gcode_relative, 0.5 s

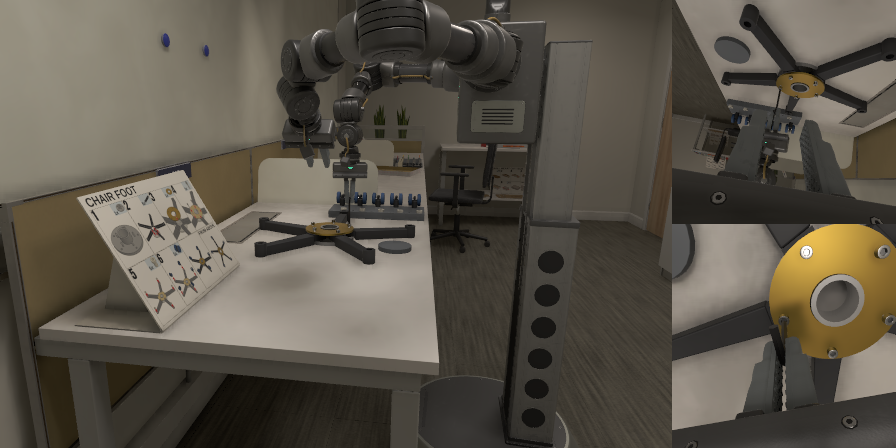R 464 -157 136, 0 0 -100, 97 26 0, 5. L 450 267 306, 0 -71 -71, 100 0 0, 30. Base. Camera 142 1365 429, 23 -94 -24, -97 -24 0

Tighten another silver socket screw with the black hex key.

T1 G91 G1 X0.2 Y0.0 Z-5.9 A0.0 B0.0 C0.0 S0.0
